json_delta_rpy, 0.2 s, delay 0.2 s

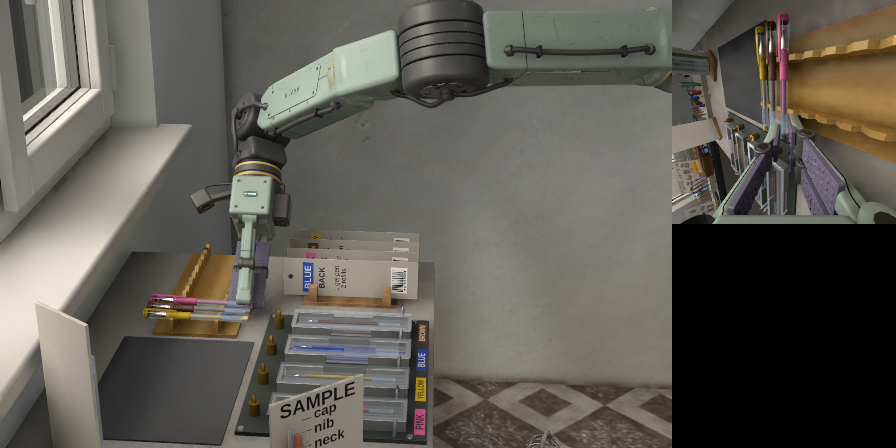R 778 187 27, -14 69 -71, 15 -69 -71, 8. Base. Camera 314 1298 633, 27 -88 -39, -96 -30 0

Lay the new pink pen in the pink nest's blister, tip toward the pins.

{"arm": {"position": {"x": -3.4, "y": 0.8, "z": 10.1}, "rotation": {"roll": -0.5, "pitch": -0.1, "yaw": 0.0}, "grip": 0.04}}
